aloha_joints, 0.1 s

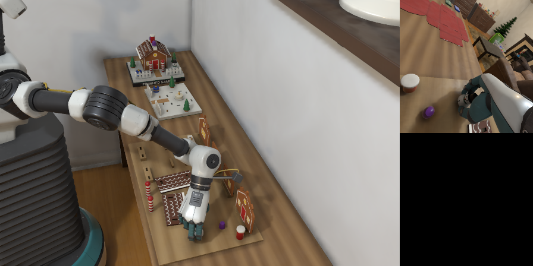R joints -42 119 73 102 -72 141, 354 -706 29, 0 0 -100, -80 -59 0, 25, tips 15 26 124, 24 66 125, 6 66 125, -10 40 61, -21 39 55. Torso joints 185. Base. Camera -110 -1279 955, 50 62 -60, 80 -60 3
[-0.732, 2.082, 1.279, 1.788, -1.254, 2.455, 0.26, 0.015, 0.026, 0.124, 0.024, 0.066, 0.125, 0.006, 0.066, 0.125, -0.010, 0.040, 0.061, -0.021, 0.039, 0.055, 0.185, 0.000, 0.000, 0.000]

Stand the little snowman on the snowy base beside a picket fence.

[-0.733, 2.082, 1.278, 1.789, -1.254, 2.455, 0.11, 0.016, 0.040, 0.120, 0.023, 0.059, 0.123, 0.006, 0.059, 0.123, -0.010, 0.040, 0.059, -0.021, 0.039, 0.054, 0.185, 0.000, 0.000, 0.000]
